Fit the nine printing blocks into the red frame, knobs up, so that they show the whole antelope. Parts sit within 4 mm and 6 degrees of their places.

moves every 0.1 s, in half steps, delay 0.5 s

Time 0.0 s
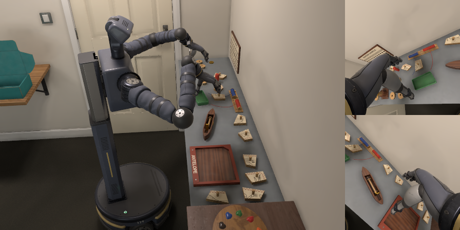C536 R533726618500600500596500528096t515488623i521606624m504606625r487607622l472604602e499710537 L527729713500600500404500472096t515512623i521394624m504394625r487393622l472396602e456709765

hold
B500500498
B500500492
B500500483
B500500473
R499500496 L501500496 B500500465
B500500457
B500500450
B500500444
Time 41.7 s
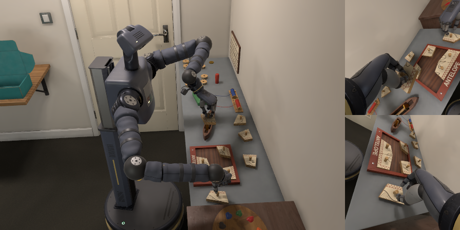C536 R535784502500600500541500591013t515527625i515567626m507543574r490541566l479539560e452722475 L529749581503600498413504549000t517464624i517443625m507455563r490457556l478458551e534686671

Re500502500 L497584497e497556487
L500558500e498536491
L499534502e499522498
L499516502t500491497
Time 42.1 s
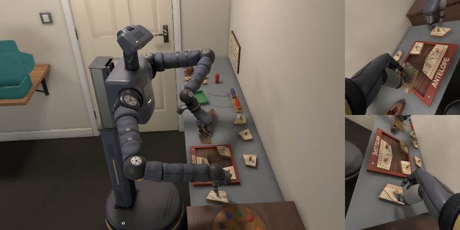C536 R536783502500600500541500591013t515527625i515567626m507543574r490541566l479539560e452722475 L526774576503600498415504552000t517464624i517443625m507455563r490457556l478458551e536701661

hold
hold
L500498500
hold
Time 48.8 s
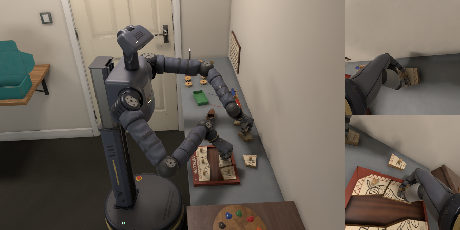C536 R552791557502600499595498469000t515536625i516558626m506545563r490543556l478542551e480746499 L589793611500600500419500441007t516469625i516438625m506456574r490460566l478461559e535717665

Rt500498500i499502500 L499500502t501490497i501509497
Rt500497500i499503500 Lm500500497r500500497
Rt500496500i499504500 Lm500500497r500500497l501499498
Rt500493500i499505500m500499505r500498503l500498504 Lm500500497l501499498
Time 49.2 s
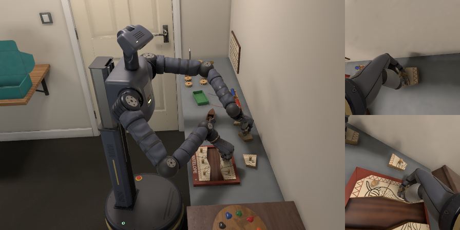C536 R553792557502600499595498469000t515536625i516558626m506545563r490543556l478542551e481746499 L589793611500600500419500441003t515467624i516440625m506456574r490460565l479461559e535718665

Rt500493499m500499504r500499503l500499503 Li501508498m500500497r500500497l501499498
Ri500501499m500499508r500498506l501498506 Lm500500497l500500498
Rt500498499r500499503l501500503 Lm500500497r500499497l500500498
R500498500t500498500i500502499l500500503 L500498500
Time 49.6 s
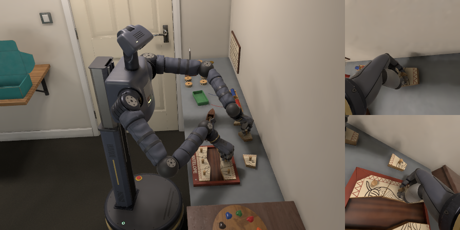C536 R553792557502600499595498469006t515533625i515562626m506545563r490543556l478542551e481746499 L589793611500600500419500441001t515465623i516442624m506456569r490460561l479460555e535718665

R500486500i500503500m500500502r500500502l500500502 L500486500t501491498i502509497m500500497l500499498
R500466500t501499500m500500502 L498470499500502500500m500499498r499499498
R499434498m500500502r500500502e514472493 L495442497500510500500
R496408493m500500502r500500502l501500501e516458486 L488422492499522502500
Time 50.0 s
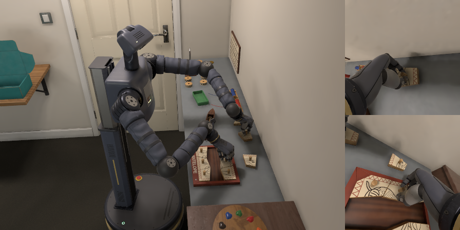C536 R553792557502600499595498469012t515527624i515564625m506543571r490541561l479540556e481746499 L589793611500600500419500441001t515465623i516443625m506456565r490459558l479460553e535718665

R489390478500498500500r500500502 L478428484501540504500
R480390459501494502500t500500501 L468452479501556504500
R466418427501488502500r500499501l500499501 L465476476501564504500
R455454405501486502500r500499501 L468488475499566504500e495482542
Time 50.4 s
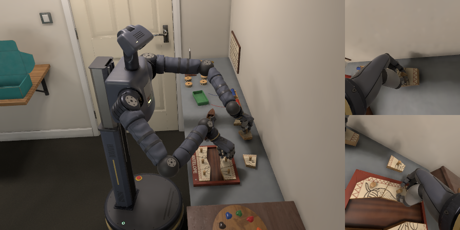C536 R553782557502600499595498469014t515526624i515567625m506543573r490541563l478540558e482744498 L588785611500600500416500446001t515465624i517442625m506455563r490458556l478459551e535714668

R455482405501486502500 L466496474499566504500e494484538
R462494419499488502500 L465498476499564504500e494490536
R474498443499490502500 L466500478497564505500e494496536
R484500467 L468500479497564505500e494500529
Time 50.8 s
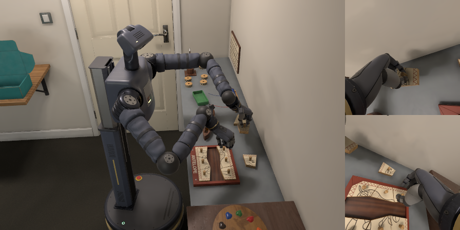C536 R549763548502600499596498474014t515526625i515567625m507543574r490541565l479540559e478733490 L582776607498600501403498478001t515465624i517442625m506455563r490458556l478459551e535707676

R493500486 L467500477497564505500e495500526
Re496500499 L466500474497564505500e495498517
L467500477497564505500e496498514
Re501496498 L467500477497566505500e498500508
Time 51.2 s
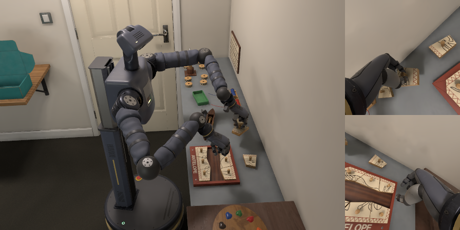C536 R540761530500600500599500483014t515526625i515567625m507543574r490540566l479539560e460726478 L574775601495600502405495531001t515465624i517442625m506455563r490458556l478459551e534705684

L467500477495566505500
R500500500 L467500477495564505500
L467498477494564507500t502491497m500500499r500499500l500499500
L465500476494566507500
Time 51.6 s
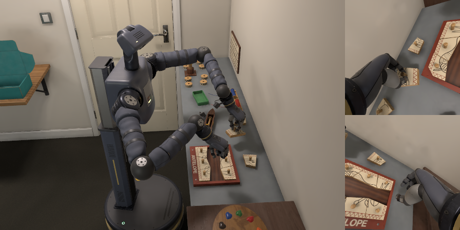C536 R540761529500600500599500483014t515526625i515567625m507543574r490540566l479539560e458725477 L567775596492600503430493571001t515465624i517442625m506455563r490458556l478459551e533704687

L465500476494566507500
L467500477495566505500
L465500476492566506500
L465500476492564506500e505528452
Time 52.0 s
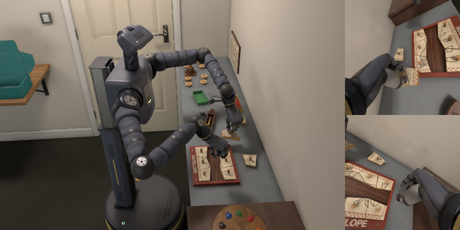C536 R540761529500600500599500483014t515526625i515567625m507543574r490540566l479539560e458725477 L560775591489599503471494595001t515464624i517442625m506455563r490458556l478458551e533708687

L467500477492564506500e506520441
L467500477492566506500
L465502476492566506500
L465504476492564506500
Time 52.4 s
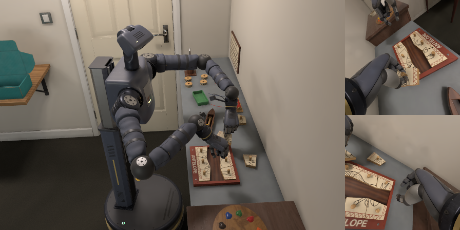C536 R540761529500600500599500483014t515526625i515567625m507543574r490540566l479539560e458725477 L553775587487599504512498599001t515464624i517442625m506455562r490457556l478458551e534716680

L468506475490562506500
L469512477490560506500e490512423
L474520481492552506500e487508426
L479528486495540505500
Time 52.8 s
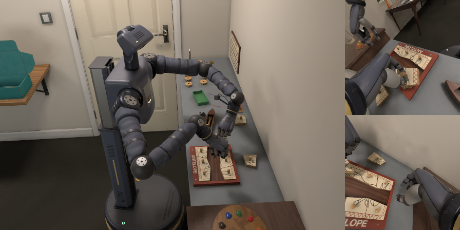C536 R540761529500600500599500483014t515526625i515567625m507543574r490540566l479539560e458724477 L546776582484599505557505582001t515464624i517442625m506455562r490457556l478458551e534721666

R500500500 L488532492498522501500
L496528499
L499514502
hold
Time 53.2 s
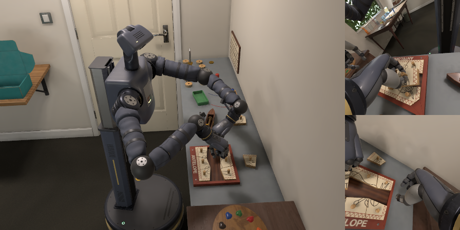C536 R540761529500600500599500483014t515526625i515567625m507543574r490540566l479539560e458724477 L539779576482598505587514547001t515464624i517442625m506455562r490457556l478458551e532724650

L500500500500500500500
hold
hold
L500504500502492501500
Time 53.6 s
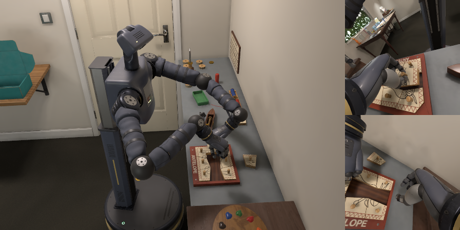C536 R540761529500600500599500483014t515526625i515567625m507543574r490540566l479539560e458724477 L538784576482598506590514542001t515464624i517442625m506455562r490457556l478458551e531727645

L500508500501486502500
L500514500501490502500
L500514500
L502510499
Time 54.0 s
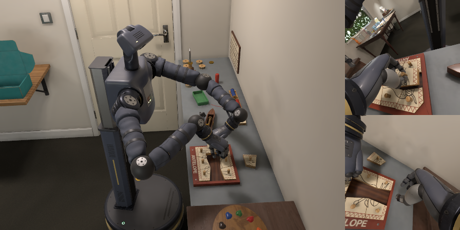C536 R540761529500600500599500483014t515526625i515567625m507543574r490540566l479539560e458724477 L538784576482598506590514542001t515464624i517442625m506455562r490457556l478458551e531727645

L506504500499500498500
L501504502494500490500
L497506505490500483500
L492510506490500483500
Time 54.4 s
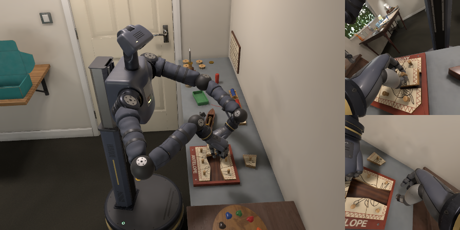C536 R540761529500600500599500483014t515526625i515567625m507543574r490540566l479539560e458724477 L538787576480598506587515548001t515464624i517442625m506455562r490457556l478458551e530729646

L492512506492500485500e507496537
L497514505494500490500
L500514506t503491498
L499512504
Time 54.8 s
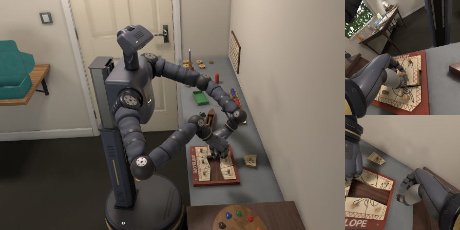C536 R540761529500600500599500483014t515526625i515567625m507543574r490540566l479539560e458724477 L538788576487599502588511547001t515464624i517442625m506455562r490457556l478458551e531729650

L499506502t502493498i500507498
L500502500t500498499i500502499
Lt499501500i500499500
Lt500502500i501498500
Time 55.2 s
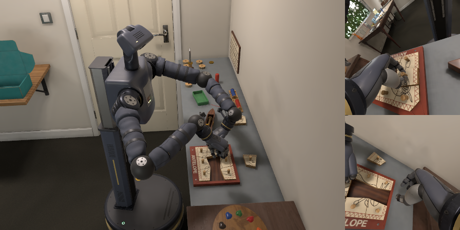C536 R540761529500600500599500483014t515526625i515567625m507543574r490540566l479539560e458725477 L538791577494600498588506547001t516464624i517442625m506455562r490457556l478458551e532729655

Lt500503500i500497500
hold
Lt500502500m500500502r500501501l500501501
Lt500502500i499498500r500501504l500500503
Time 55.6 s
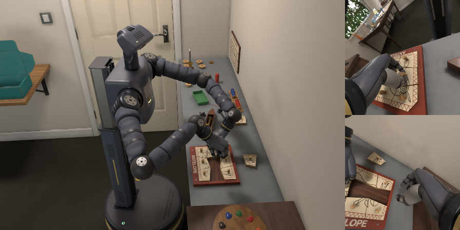C536 R540761529500600500599500483014t515526625i515567625m507543574r490540566l479539560e458724477 L538792577494600498588506547002t516465624i516441625m506455562r490457556l478458551e532730655

Li499498500m500500505l500501504
Lm500501508r500501507l501502506
Lt499501500i499499500l501503504
Lm500499504r500501505l500501502
Lm500500502r500500502l500500502
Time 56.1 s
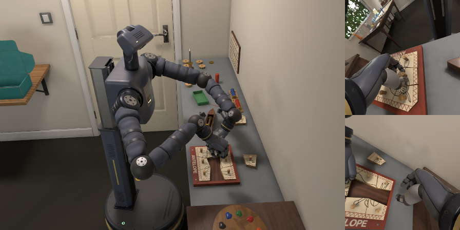C536 R540761529500600500599500483014t515526625i515567625m507543574r490540566l479539560e458725477 L538792577494600498588506547007t516469624i516438625m506455564r490458558l478458552e532730655

L500498500t500504500i500497500m500500502l501500502
L500486500r500500501
L501470502500498500500m500500502
L506450510500488500500
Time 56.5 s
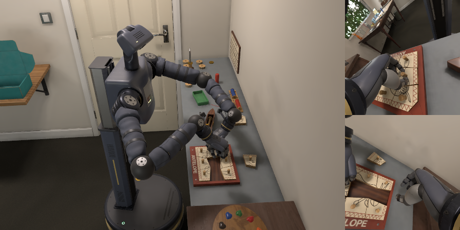C536 R540761529500600500599500483014t515526625i515567625m507543574r490540566l479539560e458725477 L538792577494600498588506547008t515470624i515436625m507456571r490459564l478461558e532730655

L513436520502476501500
L524448535502458501500e509470575
R501500502 L533470548502444499500e504474592
R511504507500506500500 L535488555504436501500
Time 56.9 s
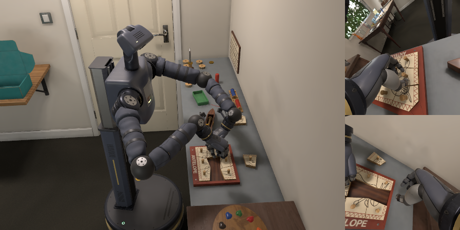C536 R540761529500600500599500483014t515526625i515567625m507543574r490540566l479539560e458725477 L538789577494600498588506547013t515473624i515433625m507456573r490460566l479461560e532728656

R522508516500514500500 L535494553504436501500
R544516529500528500500 L538500552502436501500
R563524542500542500500 L538500552502436499500e482480580
R580530555500552500500 L535502553504436501500e480474575
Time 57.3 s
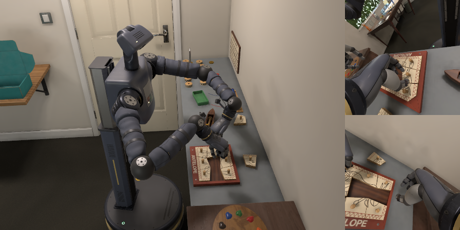C536 R540761529500600500599500483014t515526625i515567625m507543574r490540566l479539560e458725477 L542779584495600498571505570014t515474624i515433625m507456574r490460566l479461560e534722670

R591534562498560499500 L535500553504436501500e480472567
R595536563498564499500 L535500553502436499500e480472559
R595536563498564499500 L535500553502436499500
R593534562498562499500 L535500553502434501500
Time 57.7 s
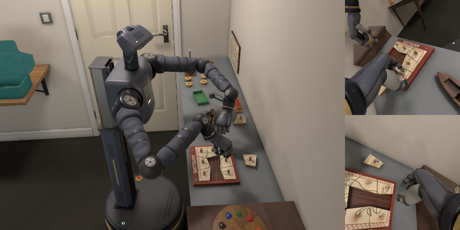C536 R548764535500600501593500464014t515526625i515568625m507543574r490540566l479539560e471731484 L550778595496600498531503595014t515474624i515433625m507456574r490460566l479461560e531720689

R588538559498558499500 L535500553502434501500
R572540548499548498500 L535498553502436501500
R553538535501536498500 L536498551502436499500
R528532518501520498500 L534500551504434499500
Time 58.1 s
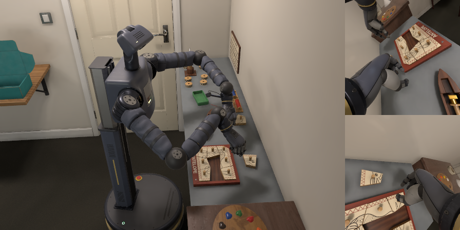C536 R568772547499600500569501427014t515526625i515568625m507543574r490540566l479539560e495738508 L558778606497600499484501599014t515474624i515433625m507456574r490460566l479461560e526714702

R509526505 L534500551502434499500
R499516498 L536500551502434499500e494502509
L536498551502434501500
R500500500 L536498551502436501500
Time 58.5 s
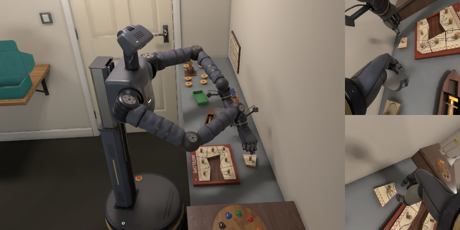C536 R584781559499600500537501407014t515526625i515568625m507543574r490540566l479539560e508738534 L567778619498600499436499577014t515474624i515433625m507456574r490460566l479461560e522711710

L536500551502436499500
R500500500 L536502551502434499500
L536502551501434498500e510500484
L536502551501436498500e510500484
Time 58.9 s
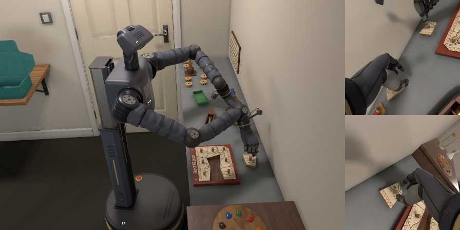C536 R584783559500600500536500407014t515526625i515568625m507543574r490540566l479539560e508739537 L573778629498600499410499544014t515474624i515433625m507456574r490460566l479461560e520712712

L534504549502440499500e511506482
L528512541502448501500e512514478
L522516533501458498500e512508480
L512522518501476498500e505512489
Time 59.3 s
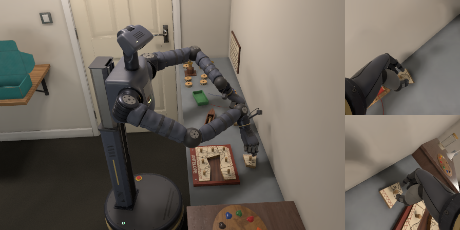C536 R585783559500600500536500407014t515526625i515568625m507543574r490540566l479539560e508739537 L582778641499600499400499491014t515474624i515433625m507456574r490460566l479461560e521713711

L504522507e502512494
L500516500
hold
hold
